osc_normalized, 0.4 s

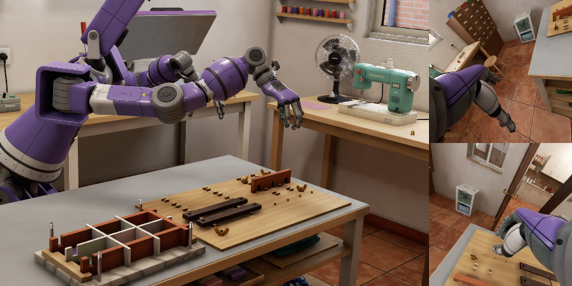R 748 -190 224, 22 4 -97, 65 -75 12, 22, tips 15 28 124, 23 65 125, 6 65 125, -10 40 66. L 455 302 121, 0 0 -100, -100 0 0, 96, tips 15 12 123, 21 -106 124, 4 -106 125, -13 -107 122. Base. Camera 623 -1988 654, -5 96 -27, 100 7 4

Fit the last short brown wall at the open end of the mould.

[-0.080, 0.209, -0.226, -0.062, 0.200, 0.095, 0.54, 0.000, 0.000, 0.000, 0.000, 0.000, 0.000, 0.000, 0.000, 0.000, 0.000, 0.000, 0.000, 0.000, 0.000, 0.000, 0.000, 0.000, 0.000, -1.00, 0.000, 0.000, 0.000, 0.000, 0.000, 0.000, 0.000, 0.000, 0.000, 0.000, 0.000, 0.000, 0.000, 0.000, 0.000]
